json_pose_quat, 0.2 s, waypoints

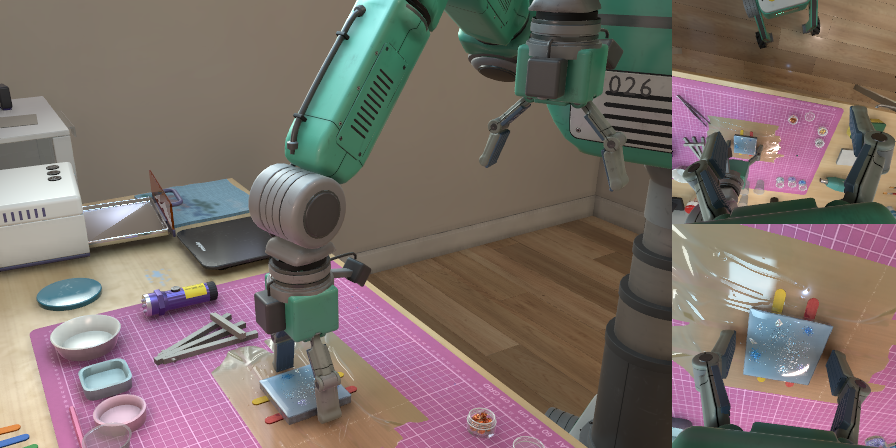R 587 -245 15, 0 0 -100, 38 92 0, 94. L 396 -65 244, 0 0 -100, 0 100 0, 116. Base. Camera 1070 179 472, -73 -57 -38, -61 79 -1
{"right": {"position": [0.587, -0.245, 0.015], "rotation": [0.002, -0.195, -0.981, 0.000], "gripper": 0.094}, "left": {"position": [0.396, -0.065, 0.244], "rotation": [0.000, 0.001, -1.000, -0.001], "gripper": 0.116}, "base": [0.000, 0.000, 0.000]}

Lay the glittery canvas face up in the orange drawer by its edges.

{"right": {"position": [0.587, -0.245, 0.014], "gripper": 0.068}, "left": {"rotation": [0.001, 0.001, -1.000, 0.000]}}
